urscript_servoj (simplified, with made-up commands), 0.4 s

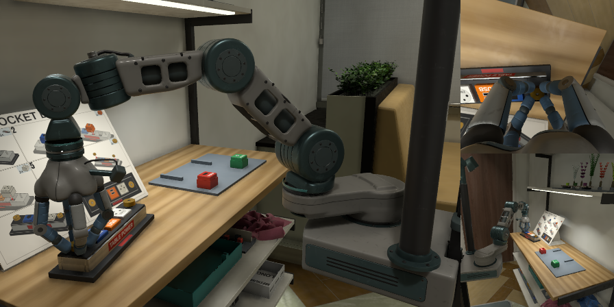R joints -49 -7 38 67 0 75 -10, 436 520 62, 0 0 -100, 41 91 0, 20, tips 0 -19 156, 19 0 156, 0 20 156, -19 0 156. Torso joints 516. Base. Camera -159 871 392, 56 -78 -26, -82 -58 -2
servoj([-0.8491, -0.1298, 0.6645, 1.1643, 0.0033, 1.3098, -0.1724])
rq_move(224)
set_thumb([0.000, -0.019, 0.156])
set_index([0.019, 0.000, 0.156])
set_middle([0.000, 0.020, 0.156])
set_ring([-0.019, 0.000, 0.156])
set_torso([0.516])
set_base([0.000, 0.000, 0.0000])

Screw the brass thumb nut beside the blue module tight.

servoj([-0.9484, 0.0032, 0.6648, 1.1690, 0.0108, 1.3054, 0.7049])
rq_move(248)
set_thumb([0.000, -0.002, 0.147])
set_index([-0.008, 0.000, 0.139])
set_middle([0.000, -0.006, 0.140])
set_ring([0.009, 0.000, 0.139])
set_base([0.000, 0.000, -0.0003])
